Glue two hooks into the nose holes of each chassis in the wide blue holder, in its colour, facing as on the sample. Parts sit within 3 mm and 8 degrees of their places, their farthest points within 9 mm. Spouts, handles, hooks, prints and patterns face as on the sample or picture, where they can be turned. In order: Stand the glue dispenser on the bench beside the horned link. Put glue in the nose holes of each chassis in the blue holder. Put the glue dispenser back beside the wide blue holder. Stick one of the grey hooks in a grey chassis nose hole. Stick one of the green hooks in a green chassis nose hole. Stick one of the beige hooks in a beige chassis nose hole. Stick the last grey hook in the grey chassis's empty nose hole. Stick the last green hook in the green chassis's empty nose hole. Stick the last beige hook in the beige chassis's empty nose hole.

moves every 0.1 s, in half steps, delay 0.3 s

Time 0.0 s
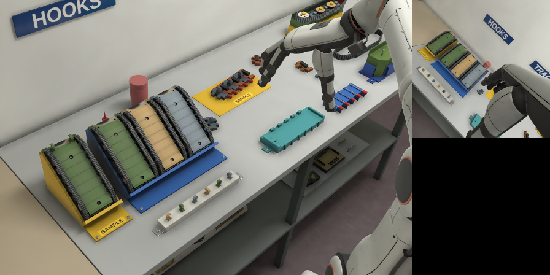C542 R560658469500600501416500554136t521485675i530648677m506649678r482650673l460647646e583609354

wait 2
Ri501500500m501500500r500485502l500497502
Ri503500500m502500500r501441491l502469509
Rm503500500r502417458l509424494
Ri502501500r503433425l510416454
Rr502471437l506449436
Rl501487453
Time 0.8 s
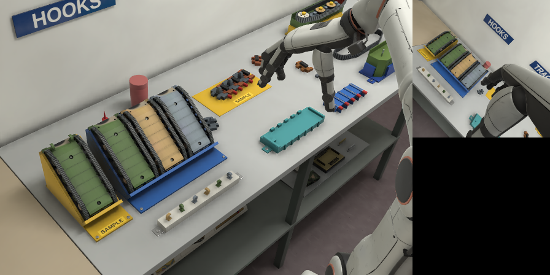C542 R560658469500600501416500554136t521485675i532648677m507649678r483604669l462624654e583609354

Rr501500493l500501482
Ri501499500r500501497l501501493
R492500502t500506502i501494501m500494500l501501495
R480504506497498498500t500511501i500490500m500488500
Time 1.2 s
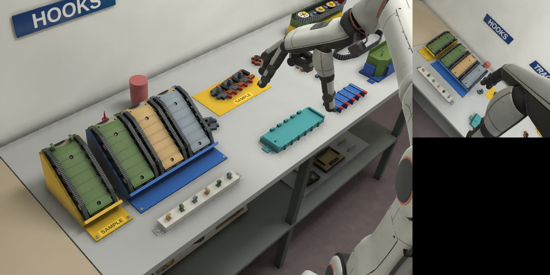C542 R560658469500600501416500554136t521484675i533648677m509649678r485557596l469554590e583609354

R460506515492496497500t500511501i500494499m500488500
R441510522490494496500t500511500i500496498m500488500
R422514527489496495500t500511500i500494499m500488500
R411516529488500493500t500512500i500489500m500488500
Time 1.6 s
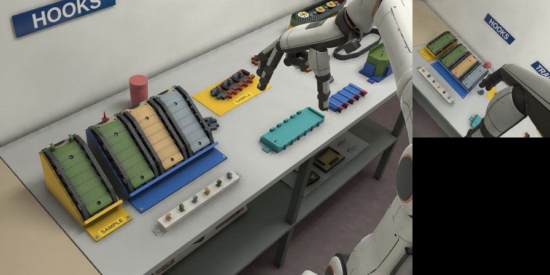C542 R557659469501600499415501553123t522493677i533636680m509640678r486557594l470555585e583609355

R407514532489504491500t500511500i500489500m500488500
R407514532491508492500t500511500i500489500m500488500
R408516530495512492500t500510500i500489500m500488500
R407516529495516492500t500510500i500489500m500488500
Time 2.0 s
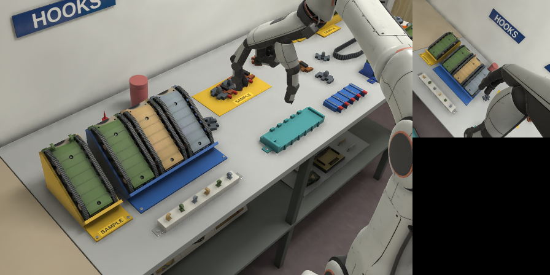C542 R538662476508599488415513551093t522509677i533624678m509623678r486557594l470555585e584608371

R405514531498520492500t500509500i500488500m500488500
R408514530501522494500t500509500i500489500m500495500
R408514527503526495500t500508500i500495500m500497500
R412514528505528496500t500503500i500497500
